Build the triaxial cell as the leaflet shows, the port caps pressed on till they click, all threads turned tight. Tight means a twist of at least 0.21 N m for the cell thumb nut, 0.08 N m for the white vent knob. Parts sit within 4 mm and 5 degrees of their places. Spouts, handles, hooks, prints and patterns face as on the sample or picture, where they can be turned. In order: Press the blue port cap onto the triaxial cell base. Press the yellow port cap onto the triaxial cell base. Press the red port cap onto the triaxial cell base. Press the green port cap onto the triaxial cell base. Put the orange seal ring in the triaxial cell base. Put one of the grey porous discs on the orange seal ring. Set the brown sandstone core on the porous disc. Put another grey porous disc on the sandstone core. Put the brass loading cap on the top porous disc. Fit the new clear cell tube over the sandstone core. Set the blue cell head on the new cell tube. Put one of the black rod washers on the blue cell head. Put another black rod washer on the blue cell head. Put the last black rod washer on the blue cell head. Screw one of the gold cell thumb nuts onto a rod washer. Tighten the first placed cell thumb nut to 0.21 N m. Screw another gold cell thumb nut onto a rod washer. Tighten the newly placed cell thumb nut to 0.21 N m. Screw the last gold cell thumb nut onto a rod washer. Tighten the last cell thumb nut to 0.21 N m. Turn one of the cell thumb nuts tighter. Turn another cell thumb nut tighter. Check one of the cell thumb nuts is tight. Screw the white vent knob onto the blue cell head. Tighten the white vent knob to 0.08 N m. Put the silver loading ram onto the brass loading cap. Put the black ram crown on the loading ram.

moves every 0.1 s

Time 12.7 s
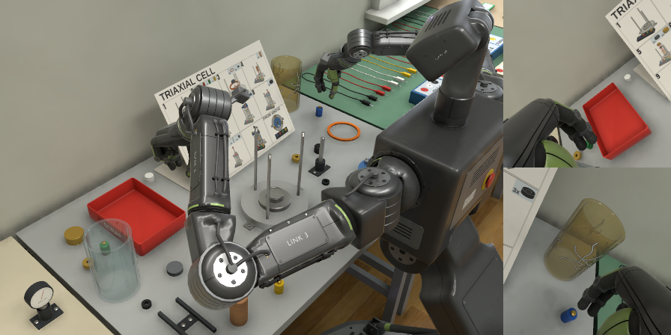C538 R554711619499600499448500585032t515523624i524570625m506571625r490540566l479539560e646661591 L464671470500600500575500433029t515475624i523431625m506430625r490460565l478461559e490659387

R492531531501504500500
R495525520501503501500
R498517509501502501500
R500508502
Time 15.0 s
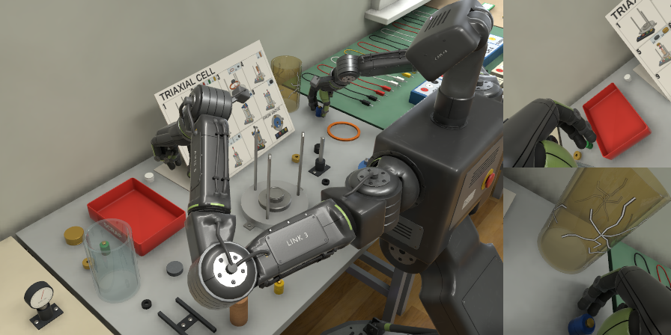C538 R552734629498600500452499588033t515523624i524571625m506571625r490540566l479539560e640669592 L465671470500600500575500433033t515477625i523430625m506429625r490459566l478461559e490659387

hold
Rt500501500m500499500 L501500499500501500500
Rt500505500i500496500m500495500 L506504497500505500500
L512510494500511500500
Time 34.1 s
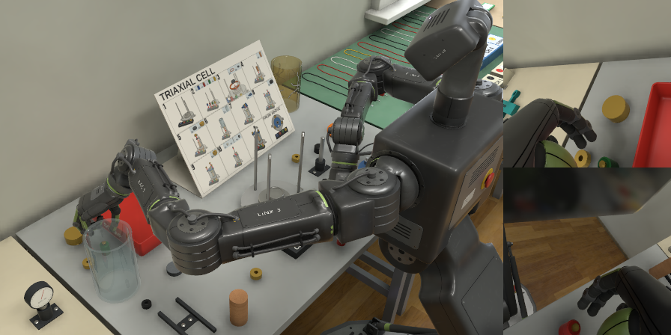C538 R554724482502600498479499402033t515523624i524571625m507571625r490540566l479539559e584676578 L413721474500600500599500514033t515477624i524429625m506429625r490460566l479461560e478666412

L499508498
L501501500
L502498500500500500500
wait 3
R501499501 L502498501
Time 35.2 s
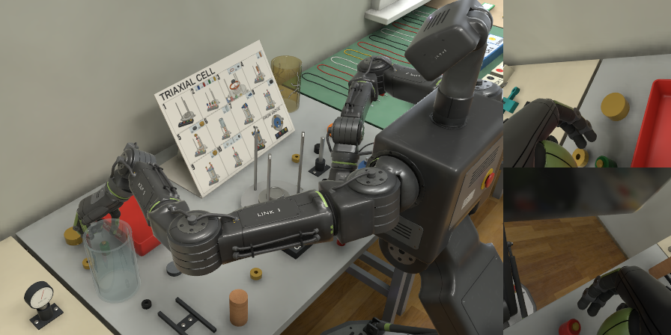C538 R554724482502600498479499402033t515523624i524571625m507571625r490540566l479539559e584676578 L413723474500600500599500514033t515477624i524429625m506429625r490460566l479461560e478667412

R500511498500500502500
R500517498500499502500
R500521498500499502500
R500518498
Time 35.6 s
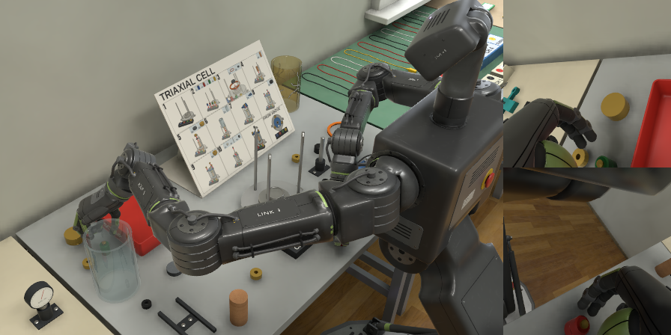C538 R553732482500600498480498402033t515523624i524571625m507571625r490540566l479539559e585681577 L413723474500600500599500514033t515477624i524429625m506429625r490460566l479461560e478667412

R501511499
R501505500
hold
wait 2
Rt500504500i500496500m500495500
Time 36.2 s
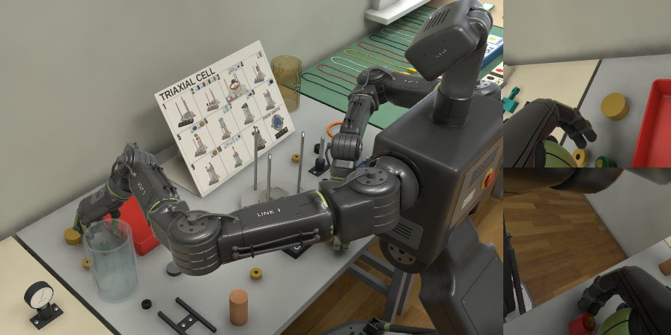C538 R553734481499600498480498402033t515523624i524571625m507571625r490540566l479539559e585683577 L413723474500600500599500514033t515477624i524429625m506429625r490460566l479461560e478667412

hold
Rt500504500i500495500m500495500
Rt500503500i500495500m500495500
Rt500503500m500495500
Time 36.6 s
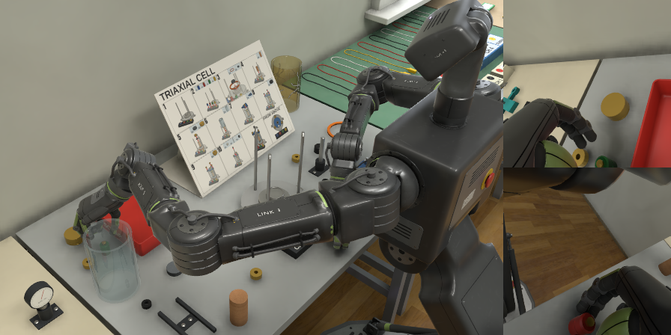C538 R553734481499600498480498402022t515527624i524565625m506565625r490540566l479539559e585683577 L413723474500600500599500514033t515477624i524429625m506429625r490460566l479461560e478667412

Rt500503500i500495500m500495500
Rt500504500i500495500m500495500
Rt500501500i500495500m500495500
Ri500499500m500499500
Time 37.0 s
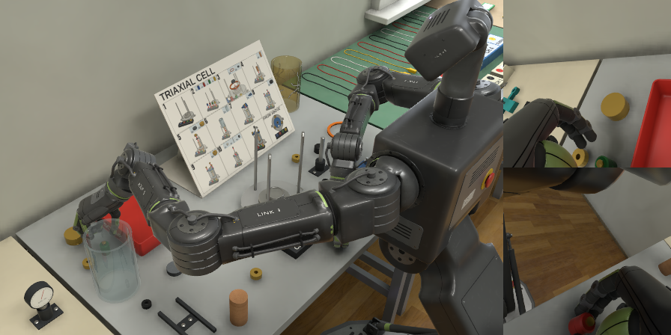C538 R553734481499600498480498402016t515529625i524561626m507560626r490540566l479539559e585683577 L413723474500600500599500514033t515477624i524429625m506429625r490460566l479461560e478667412

Rt501506499i499498499m500499499r500500499
Rt501511497i499497498m499497498r500500497l501501498
Rt502513496i499495498m499495497
R501498500t501511497r500500497l501500497
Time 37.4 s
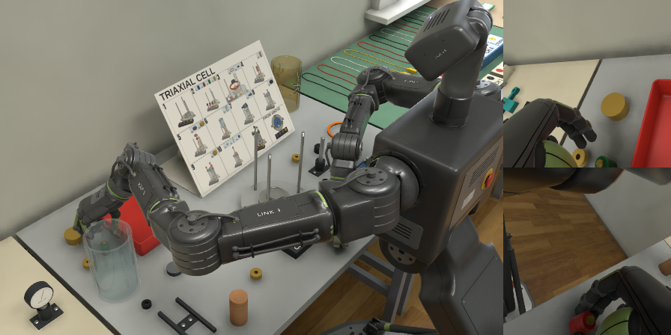C538 R553734481499600499480498402014t515531624i524561625m506559625r490540564l479540558e585683577 L413723474500600500599500514033t515477624i524429625m506429625r490460566l479461560e478667412

R501496500t501511497i499493498m500494498r500500497l500500497
R501492499500501501500m500495498
R501487499500502501500r500500497l500500498
R501482497500508500500r500500497l500501498
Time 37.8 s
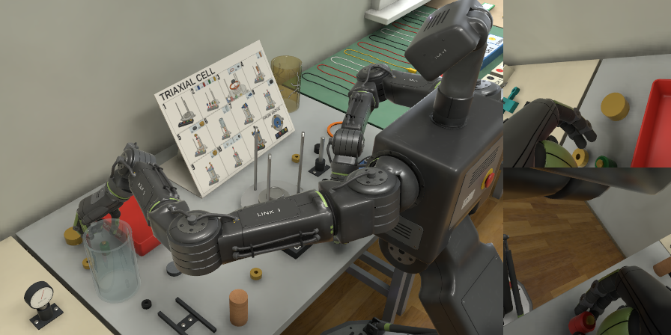C538 R553730481499600498477498403014t515531624i524561625m506559625r491540560l479539555e585681577 L413723474500600500599500514033t515477624i524429625m506429625r490460566l479461560e478667412

R499479493500519500500
R496479493501526501500r500501497l500501498
R493483496501529502500
R489488501500530501500
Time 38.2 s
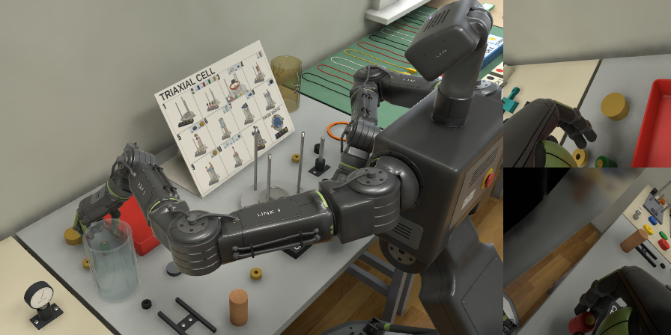C538 R551722479498600499442498418014t515531624i524561625m506559625r491541557l479541552e582681575 L413723474500600500599500514033t515477624i524429625m506429625r490460566l479461560e478667412

R486493505500530501500r499501499l500501499 L501498501
R484495509501530501500
R483497511501530501500
R481498511500530501500i498493498r500502499e489505489
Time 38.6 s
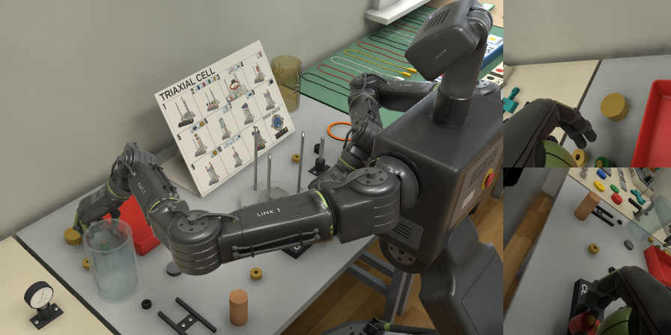C538 R543721483498600500412498452014t515531624i524561625m506559625r490542557l478542552e579685571 L413723474500600500599500514033t515477624i524429625m506429625r490460566l479461560e478667413

R481499512501530501500
R481499513501530501500
R482499512501528502500
R486502509501522501500
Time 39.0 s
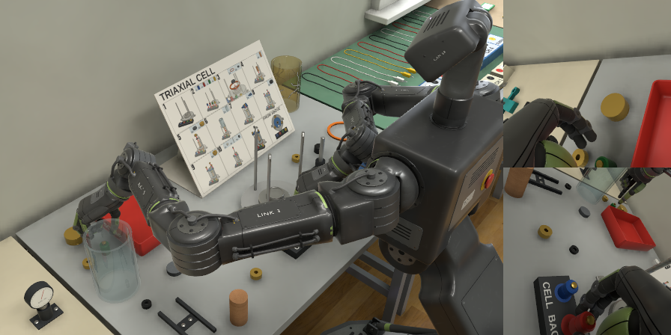C538 R534721488498600501400498493014t515531624i524561625m506559625r490543556l478542551e574688566 L413723474500600500599500514033t515477624i524429625m506429625r490460566l479461560e478667412

R492507506500514501500
R497507503500507501500
L502498500
R502500500
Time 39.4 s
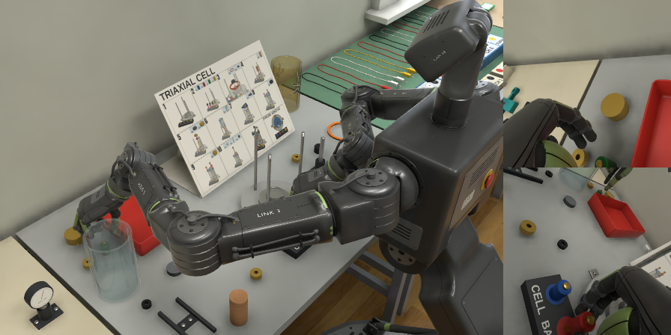C538 R532723489497600501400497503014t515531624i524561625m506559625r490543556l478542551e573690563 L413723474500600500599500514033t515477624i524429625m506429625r490460566l479461560e478667412

hold
R501499500
R501500500499500499500t502519494i498488497m500492497r500500501 L501502499
R500501500498500499500t504531487i497483493m500486493 L502507498
R500504499497499499500t504534485i497481492m499484492 L502514497
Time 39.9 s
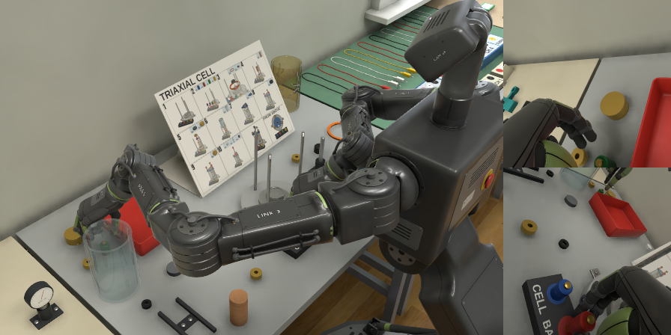C538 R532724489498600500400498502013t514531624i524560626m506559625r490543557l478542551e574690564 L413724473500600500599500514033t515477624i524429625m506429625r490460566l479461560e478668412

R501509499t505534485i497481492m499483492r500500499 L502521497501499500500
R502512500 L502521497
R502513500 L501515499
R503513499m497482490 L501507500
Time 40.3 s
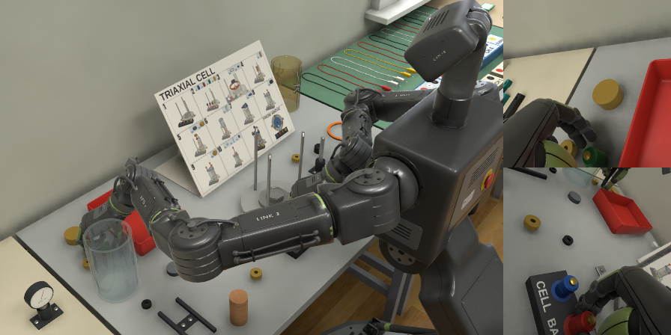C538 R532729489499600498400499502012t512532624i525559625m509560626r490543556l478542551e576693564 L413733472500600501599500515033t515477624i524429625m506429625r490460566l479461560e479671412

R503511499t508534484 L502502500
R503512499
R502511500
R502508500
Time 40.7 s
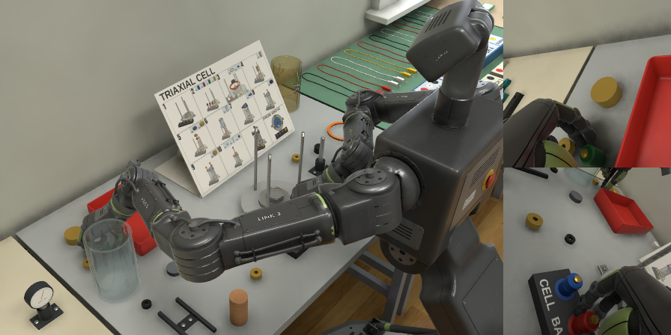C538 R532730489498600498400498502009t510533623i525558625m502556624r490543556l478542551e577694564 L413734472499600501599500515033t515477624i524429625m506429625r490460566l479461560e479671412

R502504500e499498500
R502500500
R502496500
R502495500
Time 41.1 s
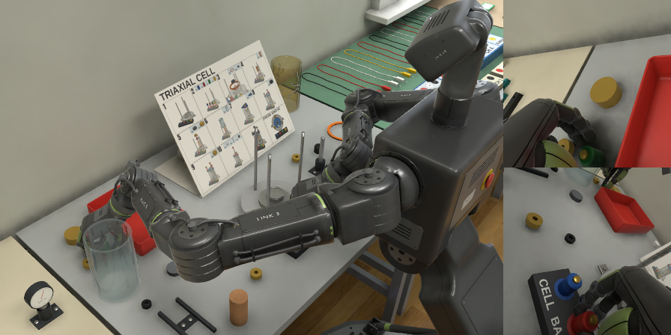C538 R532729489499600498400499502009t511533623i525559625m502556624r490543556l478542551e576693565 L413734472500600501599500515033t515477624i524429625m506429625r490460566l479461560e479671412

Rt508533485m503486493l500500499
hold
R501496499500500500500
hold
